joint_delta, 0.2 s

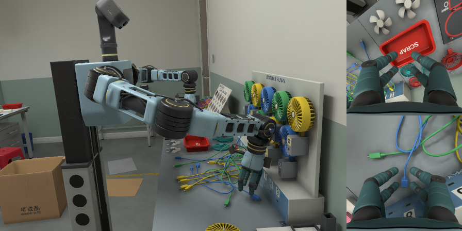R joints 68 38 -82 67 86 -84 -31, 525 -238 844, -17 10 -98, 52 85 -1, 22, tips 18 -19 131, 19 19 131, -19 19 131, -19 -19 131. L joints 63 82 -67 126 84 -88 -76, 377 320 964, 0 0 -100, 48 88 0, 26, tips 18 21 131, 19 -21 131, -19 -21 131, -19 21 131. Torso joints 727. Base. Camera 304 -1063 1288, -2 98 -22, 100 0 -7

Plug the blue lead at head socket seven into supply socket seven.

R485479502454509508472498t500503500i500497500m500497500r500503500 L500501500502501500500500t500500500i500499500m500500500r500500500 B500500500
